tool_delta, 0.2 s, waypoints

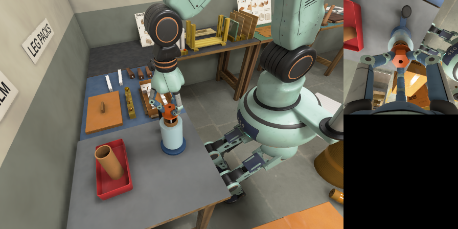R -30 367 397, -1 100 0, 99 1 10, 28, tips 0 -23 146, 20 11 145, -18 11 146. Base. Camera 578, -5 71 71, 100 7 0

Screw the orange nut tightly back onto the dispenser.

R500499510500500500486t500518491i479488488m522487487 B500500500
